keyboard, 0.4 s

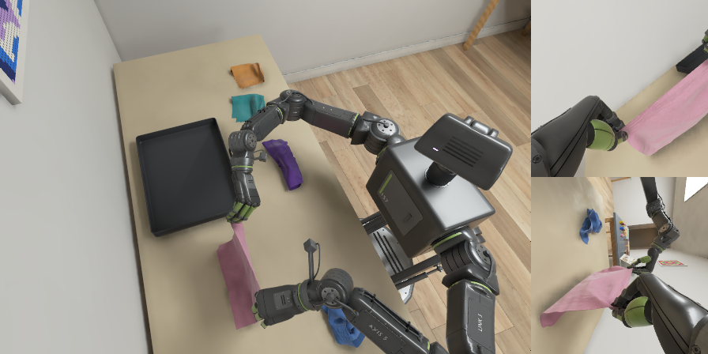R -81 858 384, -49 68 -54, 64 -14 -75, 0, tips 13 40 125, 22 49 125, 4 47 126, -13 47 122, -27 49 110. L -3 852 151, -26 97 2, 95 25 20, 0, tips 15 -39 125, 20 -50 125, 3 -47 125, -13 -47 122, -28 -49 109. Base. Camera 1835, 0 85 52, 100 0 0

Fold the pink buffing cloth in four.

R> d30 f28 w10 i1 e2 l2 L> d30 f28 w10
